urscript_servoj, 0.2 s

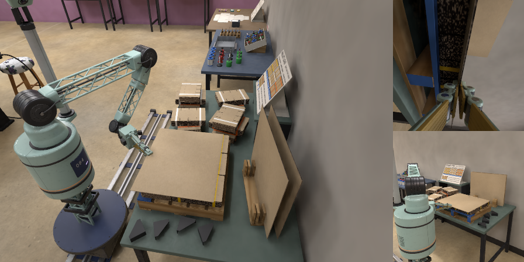R joints -58 82 141 -87 87 133, 493 106 138, 81 -59 0, 0 0 100, 2. Torso joints 160. Base. Camera 939 -779 1055, -15 76 -63, 99 17 -3
servoj([-1.0145, 1.4350, 2.4608, -1.5150, 1.5183, 2.3284])
rq_move(253)
set_torso([0.160])
set_base([0.000, 0.000, 0.0000])

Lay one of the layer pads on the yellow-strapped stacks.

servoj([-1.0151, 1.4341, 2.4605, -1.5150, 1.5167, 2.3294])
rq_move(231)
